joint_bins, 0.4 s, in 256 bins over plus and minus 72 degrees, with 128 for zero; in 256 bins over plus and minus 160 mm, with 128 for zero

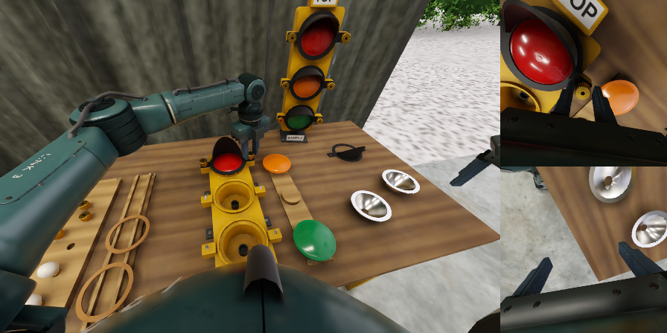R joints 137 95 -118 116 -85 108 -70, 322 -448 1025, 0 0 -100, 100 5 0, 110. L joints 90 9 -88 64 89 -91 -83, 549 26 948, 0 0 -100, 67 -74 0, 30. Torso joints 376. Base. Head 3 44. Camera 112 4 1308, 72 4 -69, 5 -100 0

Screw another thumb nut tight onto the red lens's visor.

128 128 128 128 128 128 128 255 127 128 129 127 127 127 213 70 128 128 128 128 128 128
